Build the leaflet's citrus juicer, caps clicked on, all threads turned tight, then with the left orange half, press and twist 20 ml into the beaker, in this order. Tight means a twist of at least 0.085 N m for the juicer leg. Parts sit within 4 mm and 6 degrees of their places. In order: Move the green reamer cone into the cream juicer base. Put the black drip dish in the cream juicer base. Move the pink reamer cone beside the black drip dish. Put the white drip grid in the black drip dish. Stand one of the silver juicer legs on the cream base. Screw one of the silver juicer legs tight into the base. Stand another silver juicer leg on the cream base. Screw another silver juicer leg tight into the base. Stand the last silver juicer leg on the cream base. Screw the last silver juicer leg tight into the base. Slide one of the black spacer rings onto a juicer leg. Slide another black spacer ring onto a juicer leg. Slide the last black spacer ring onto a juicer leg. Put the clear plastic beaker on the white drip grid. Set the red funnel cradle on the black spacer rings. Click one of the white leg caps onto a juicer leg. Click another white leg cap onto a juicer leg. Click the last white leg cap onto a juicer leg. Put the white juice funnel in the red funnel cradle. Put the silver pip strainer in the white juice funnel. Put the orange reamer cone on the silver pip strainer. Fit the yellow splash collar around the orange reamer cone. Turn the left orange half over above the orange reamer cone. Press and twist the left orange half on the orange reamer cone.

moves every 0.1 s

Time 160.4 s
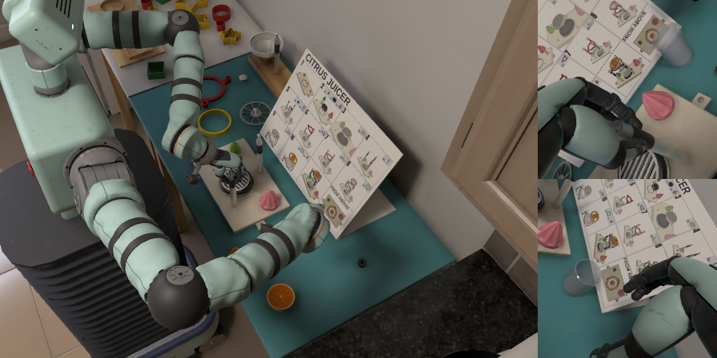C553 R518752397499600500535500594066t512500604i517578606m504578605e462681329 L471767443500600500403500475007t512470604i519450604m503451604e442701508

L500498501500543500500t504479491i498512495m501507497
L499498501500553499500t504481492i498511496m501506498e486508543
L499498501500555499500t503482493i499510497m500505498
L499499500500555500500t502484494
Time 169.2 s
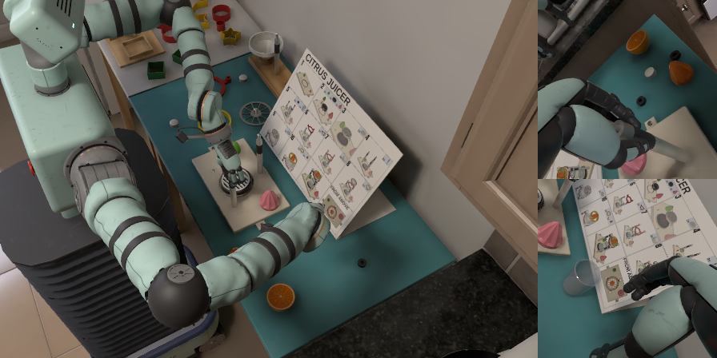C553 R518752398499600500535500594066t512500604i517578606m504578605e462681329 L472767444500600500436500577008t514470604i518449604m503452604e435702530

L499498499500501500500t500495498i500503499m500501499
L498498499500499500500t500501500i500499500m499500500
L498499499500480500500t500501500i500499500m500499500
L499499499500458500500t500497500i499501500m501499501
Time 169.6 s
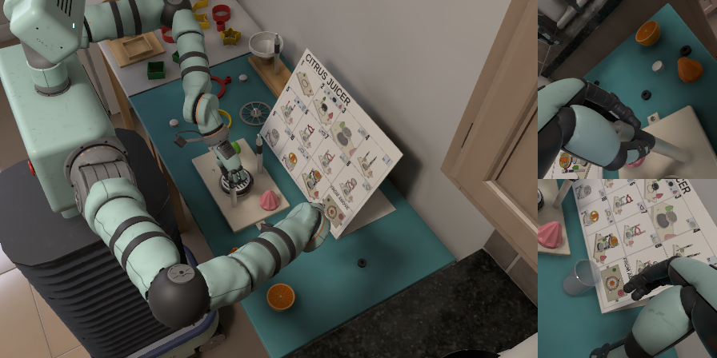C553 R518752398499600500535500594066t512500604i517578606m504578605e462681329 L471767444499600500421499562011t513473604i518447605m503451604e435703529

L499498499500448500500t501485496i499508498m501503499
L499498500500446499500t503475489i499515494m501508496
L500498500500446499500t504472486i499517493m500510495e515496458
Re499504498 L500498500501449499500t504475488i499515494
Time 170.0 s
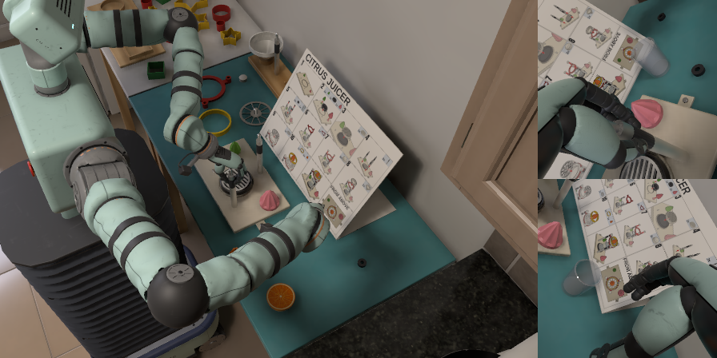C553 R518752397499600500535500594066t512500604i517578606m504578605e462681329 L471767444499600499401499487007t512470604i517449604m503451604e440706516

L500497500501468499500t504477489m501509496
L500497500501492499500t504478491i499514495m501507498
L500498501500521499500t503480492i500512496m501506498
L500498501500543500500t503482493i500511497
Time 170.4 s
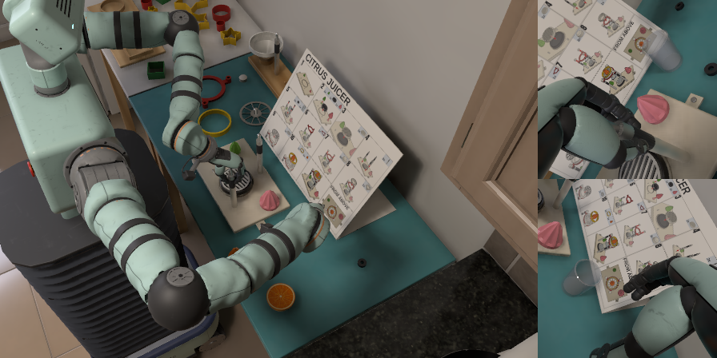C553 R518752398499600500535500594066t512500604i517578606m504578605e462682329 L471767444500600500400500491008t513471604i518449605m503452605e441705512

L499498501500553500500t502484494i500509497m501504498
L499498500500556499500t502487495i499507497e486499537
L498499500500556500500t501489497i499506498m500503499
L498499500500552500500t501490497i499505498m500503499
